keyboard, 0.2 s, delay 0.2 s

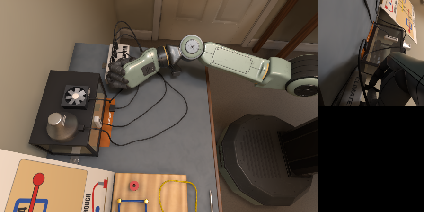R -113 551 379, -85 37 37, -43 -12 -89, 0, tips 19 42 129, 24 68 132, 9 54 76, -14 51 68. Camera 1423, 7 90 42, 100 -8 0

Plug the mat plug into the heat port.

> z11 thumb 1 -2 0 index -1 2 0 middle 0 -1 7 ring 0 -3 6
